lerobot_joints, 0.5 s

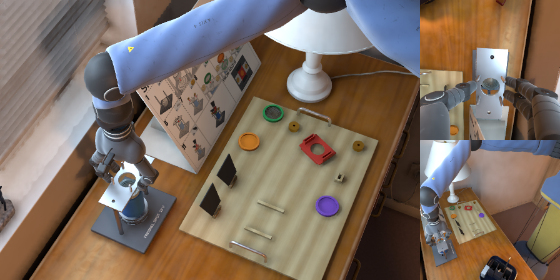R joints 91 30 -113 72 -67 7 136, 915 -270 936, 1 1 -100, 100 -5 1, 55, tips 0 -39 176, 15 39 178, -15 39 178. Torso joints 857. Base. Camera 406 408 2222, 24 -53 -81, -92 -39 -1
{"j1.pos": 90.5, "j2.pos": 30.5, "j3.pos": -113.3, "j4.pos": 72.5, "j5.pos": -67.3, "j6.pos": 6.8, "j7.pos": 136.3, "grip.pos": 36, "thumb_x.pos": 0.0, "thumb_y.pos": -38.6, "thumb_z.pos": 176.4, "index_x.pos": 15.2, "index_y.pos": 38.8, "index_z.pos": 178.2, "middle_x.pos": -15.2, "middle_y.pos": 39.2, "middle_z.pos": 177.8, "t1.pos": 857.0, "forward.pos": 0.0, "left.pos": 0.0, "turn_left.pos": 0.0}

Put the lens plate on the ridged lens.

{"j1.pos": 89.8, "j2.pos": 30.4, "j3.pos": -113.2, "j4.pos": 71.8, "j5.pos": -66.9, "j6.pos": 7.1, "j7.pos": 136.1, "grip.pos": 26, "thumb_x.pos": 0.0, "thumb_y.pos": -27.1, "thumb_z.pos": 174.2, "index_x.pos": 15.2, "index_y.pos": 29.1, "index_z.pos": 176.7, "middle_x.pos": -15.2, "middle_y.pos": 30.8, "middle_z.pos": 176.5, "t1.pos": 857.0, "forward.pos": 0.0, "left.pos": 0.0, "turn_left.pos": 0.0}
